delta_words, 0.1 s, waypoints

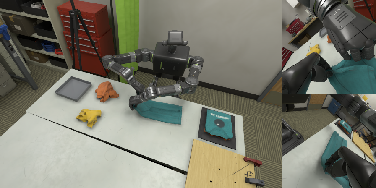R 7 943 883, -5 100 1, 97 5 -25, 0, tips 14 37 125, 20 52 126, 6 51 126, -13 47 122, -28 49 109. L -26 945 759, -5 100 2, 97 5 -25, 0, tips 13 -42 124, 17 -55 126, 1 -52 128, -13 -47 121, -28 -49 109. Base. Camera 1026, 2 73 68, 100 -2 0

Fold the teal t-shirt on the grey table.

R right 1 down 1 near 1 tipright 1t505536483i500481491m499490495r500500500l500501500 L down 1 near 1t506468484i503517492m504513493r500500500l500500500
